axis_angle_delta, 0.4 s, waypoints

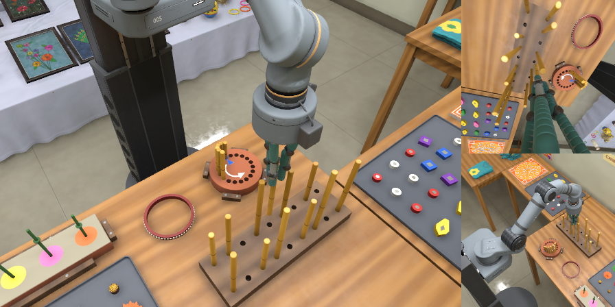R 630 -90 214, 2 0 -100, -58 -82 -1, 11. Base. Camera 879 -428 752, -49 44 -75, 67 74 -1

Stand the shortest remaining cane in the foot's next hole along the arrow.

position: -10.7 0.9 -1.5; rotation: 0.23 0.94 -0.26 0.5; gripper: 0.7
base: 0.0 0.0 0.0
